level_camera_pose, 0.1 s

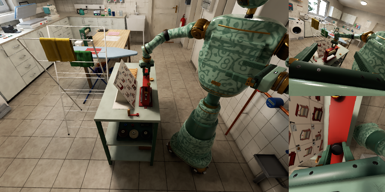R 27 586 998, 0 100 2, 94 -1 33, 32. L 360 241 465, -58 7 81, 81 -9 58, 110. Base. Camera 834, 1 64 77, 100 -2 0
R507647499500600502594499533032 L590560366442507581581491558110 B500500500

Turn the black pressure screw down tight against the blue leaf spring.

R507647498501600500599499484001
